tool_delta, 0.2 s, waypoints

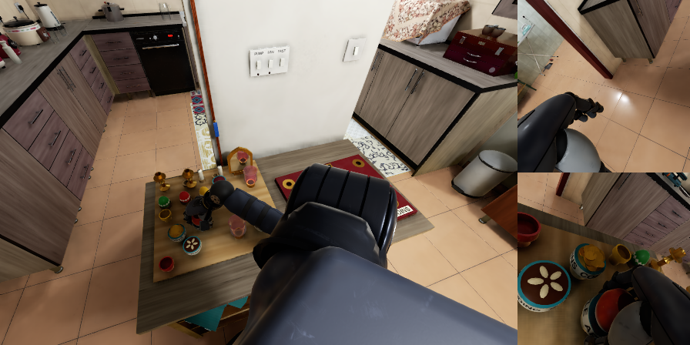R -212 681 382, 0 100 0, -97 0 23, 54, tips 15 12 125, 21 80 126, 4 81 126, -12 81 122, -28 80 110. L -469 429 -211, 0 100 0, 96 0 -29, 96, tips 15 12 123, 21 -106 124, 4 -106 125, -13 -107 122, -28 -104 102. Base. Head -61 47. Camera 726, 0 73 68, 100 0 0

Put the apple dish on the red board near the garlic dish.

R500500500500500500501t500504500i500499500m500500499r500497500l500499499 L500500500 B500500500
